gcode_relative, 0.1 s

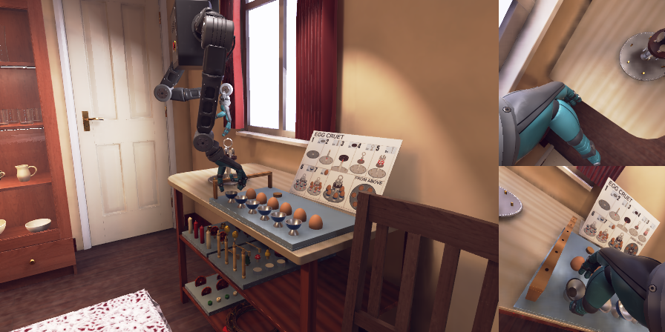R 58 -458 81, -1 1 -100, 99 11 -1, 56, tips 15 12 125, 24 83 126, 6 83 125, -10 40 65. L 143 241 243, -70 11 -71, -71 5 70, 96, tips 15 12 123, 21 -106 124, 4 -106 125, -13 -107 122. Base. Camera -224 -1690 436, 27 94 -21, 96 -28 -1

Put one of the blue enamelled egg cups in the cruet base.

T1 G91 G1 X-0.5 Y0.0 Z-4.4 A0.0 B0.0 C0.0 S40.7
T1 M100 (thumb) 0.2 8.8 0.0
T1 M100 (index) 0.3 -10.0 0.0
T1 M100 (middle) 0.0 -8.9 0.1
